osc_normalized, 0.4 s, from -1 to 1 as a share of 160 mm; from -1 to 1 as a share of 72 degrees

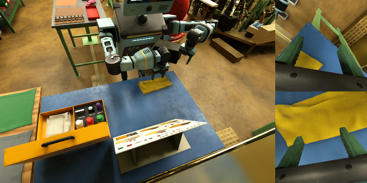R 426 35 95, 0 0 -100, 1 100 0, 70. L 352 282 139, -1 0 -100, 87 49 -1, 67. Base. Camera 1009 -371 812, -56 24 -80, 33 94 6

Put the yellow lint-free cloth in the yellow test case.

[-0.004, -0.001, -0.097, 0.007, 0.001, 0.008, -0.27, 0.000, 0.000, 0.000, 0.000, 0.000, 0.000, -0.21, 0.000, 0.000, 0.000]
